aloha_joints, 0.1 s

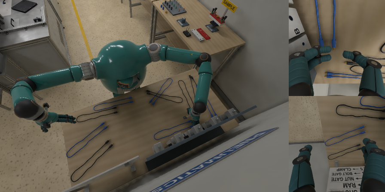R joints -11 99 59 108 110 -115 -64, 315 -464 255, 0 0 -100, 0 100 0, 126, tips 0 -75 146, 12 74 147, -12 74 147. L joints 107 72 -98 91 96 -77 35, 537 330 51, 1 14 -99, -100 8 0, 26, tips 0 22 129, 12 -20 131, -12 -21 130. Torso joints 444. Base. Camera 673 -126 974, -42 20 -88, 40 92 2
[1.875, 1.249, -1.708, 1.580, 1.683, -1.340, 0.618, 0.20, 0.000, 0.022, 0.129, 0.012, -0.020, 0.131, -0.012, -0.021, 0.130, -0.200, 1.731, 1.026, 1.889, 1.917, -2.001, -1.110, 1.00, 0.000, -0.075, 0.146, 0.012, 0.074, 0.147, -0.012, 0.074, 0.147, 0.444, 0.000, 0.000, 0.000]

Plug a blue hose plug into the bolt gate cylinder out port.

[1.867, 1.235, -1.708, 1.572, 1.679, -1.334, 0.627, 0.21, 0.000, 0.022, 0.130, 0.012, -0.021, 0.130, -0.012, -0.021, 0.131, -0.200, 1.731, 1.025, 1.889, 1.917, -2.001, -1.110, 1.00, 0.000, -0.075, 0.146, 0.012, 0.074, 0.147, -0.012, 0.074, 0.147, 0.444, 0.000, 0.000, 0.000]
